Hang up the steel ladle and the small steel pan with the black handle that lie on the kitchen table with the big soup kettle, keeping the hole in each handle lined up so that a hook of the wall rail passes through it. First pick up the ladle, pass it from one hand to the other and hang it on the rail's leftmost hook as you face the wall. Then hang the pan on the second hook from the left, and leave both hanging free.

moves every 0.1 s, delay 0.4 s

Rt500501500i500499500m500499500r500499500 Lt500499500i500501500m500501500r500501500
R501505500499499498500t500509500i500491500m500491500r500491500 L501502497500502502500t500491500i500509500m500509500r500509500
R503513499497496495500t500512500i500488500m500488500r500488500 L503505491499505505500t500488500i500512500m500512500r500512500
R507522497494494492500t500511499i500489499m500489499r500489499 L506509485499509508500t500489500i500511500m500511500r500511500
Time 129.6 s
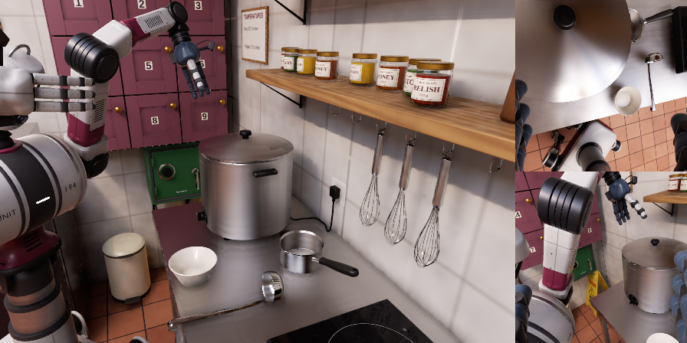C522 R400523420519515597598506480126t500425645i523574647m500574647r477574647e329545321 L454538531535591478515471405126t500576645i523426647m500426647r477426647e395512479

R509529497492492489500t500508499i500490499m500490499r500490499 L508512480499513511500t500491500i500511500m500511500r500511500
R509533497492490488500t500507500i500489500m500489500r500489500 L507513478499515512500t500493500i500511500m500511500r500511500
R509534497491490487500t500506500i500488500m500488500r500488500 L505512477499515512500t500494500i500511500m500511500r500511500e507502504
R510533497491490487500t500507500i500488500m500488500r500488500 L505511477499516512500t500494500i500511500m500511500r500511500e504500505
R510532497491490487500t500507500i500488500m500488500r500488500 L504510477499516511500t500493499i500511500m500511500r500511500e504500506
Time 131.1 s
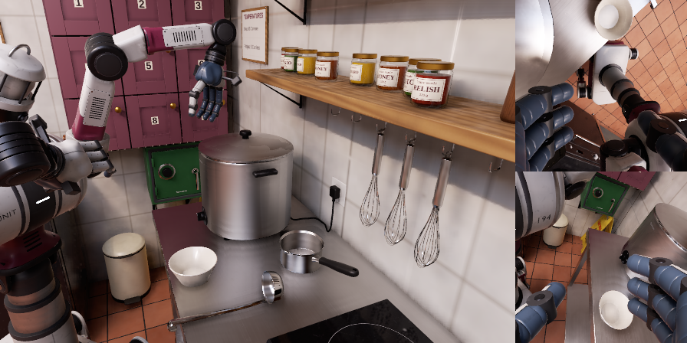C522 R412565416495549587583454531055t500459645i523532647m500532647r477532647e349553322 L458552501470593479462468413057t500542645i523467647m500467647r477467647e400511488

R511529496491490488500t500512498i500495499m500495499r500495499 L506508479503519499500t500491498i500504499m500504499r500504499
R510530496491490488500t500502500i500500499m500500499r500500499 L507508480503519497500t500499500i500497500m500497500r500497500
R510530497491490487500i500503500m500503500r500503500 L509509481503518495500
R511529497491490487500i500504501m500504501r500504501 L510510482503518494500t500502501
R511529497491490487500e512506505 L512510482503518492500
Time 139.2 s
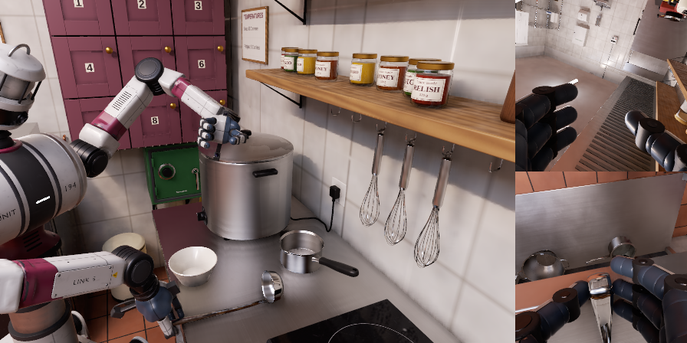C522 R447662412523594526464483592016t500483644i523517646m500517646r477517646e385576342 L476557456503494400598519501044t500532645i523470646m500470646r477470646e411531552

hold
Rt500501500r500497499
R498500500t500499501i500501501m500500501r500498500
R493500497m500501501
R486500494t500498501i500502501
R477500490t500499500i500501500e486499483
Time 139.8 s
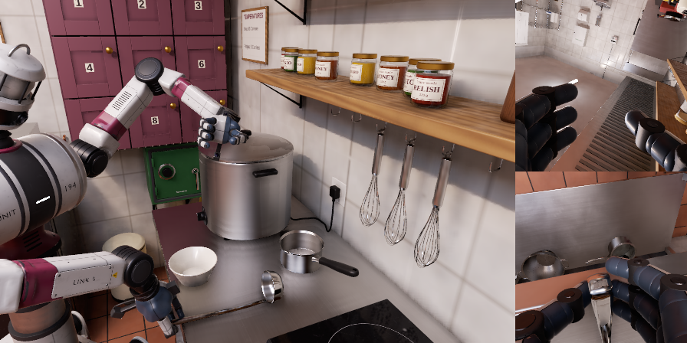C522 R447662412523594526464483592009t500487643i523513645m500514646r477516646e385576342 L476557456503494400598519501044t500532645i523470646m500470646r477470646e411531552

R471500488e483498481
R469500487
R469500487 L500500500
R470500488
R473500489
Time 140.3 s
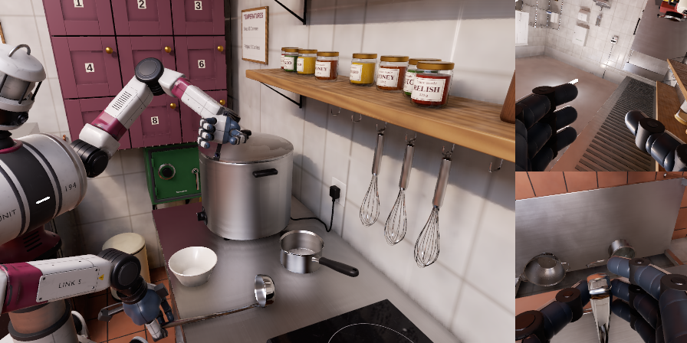C522 R439662409523594526464483592012t500485644i523515646m500514646r477516647e382575338 L476557457503494400598519501044t500532645i523470646m500470646r477470646e411532552

R479500491
R484501493r500499500e489502491
R492500496t500497500i500503500m500503500r500503500e493503494
Rt500491501i500508501m500509500r500508500
R500500500t500488501i500511501m500512500r500511500
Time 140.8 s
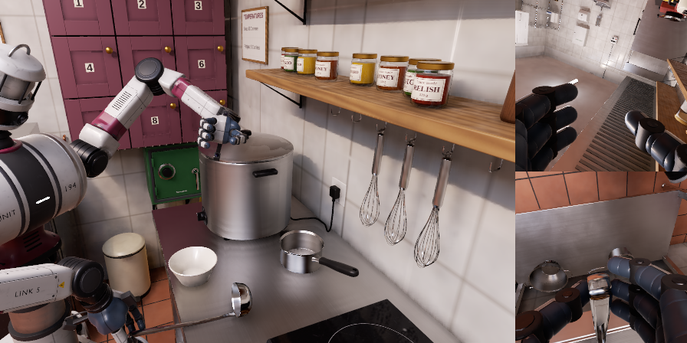C522 R424662403523594526464483592012t500485644i523515646m500514646r477515647e371572329 L476557456503494400598519501044t500532645i523470646m500470646r477470646e411532552

Rt500489500i500509500r500509500
Rt500493500i500506500r500506500
hold
hold
R500498500
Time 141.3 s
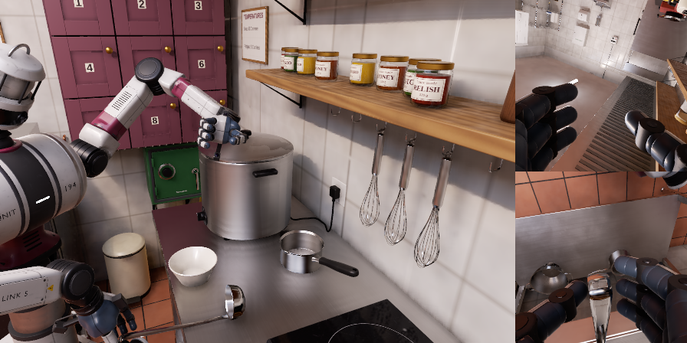C522 R421662401523594526464483592029t500477645i523523647m500523647r477523647e368573326 L476557456503494400598519501044t500532645i523470646m500470646r477470646e411531552

R500488500
R501478500501500501500
R508478500504499504500
R517485500507497509500
R523492501510496512500
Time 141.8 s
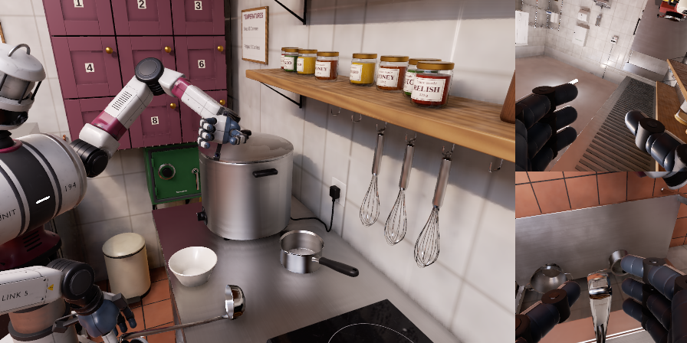C522 R421661401523594526464483592037t500472645i523527647m500527647r477527647e368573326 L476557456503494400598519501044t500532645i523470646m500470646r477470646e411531552

R525496501511496513500
R526498501512495513500
R526499502512495513500
R526499501512496513500e521529515
R525499501512496513500
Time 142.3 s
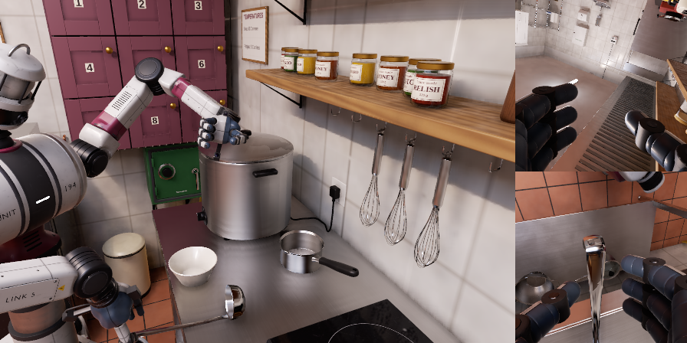C522 R428653402509592538464468587038t500472645i523527647m500527647r477527647e368571327 L477557456503494400598519502044t500532645i523470646m500470646r477470646e411531552

R525500501512496513500
R525499502511496512500
R522500502510496511500
R519500501508497509500
R514500500506498507500
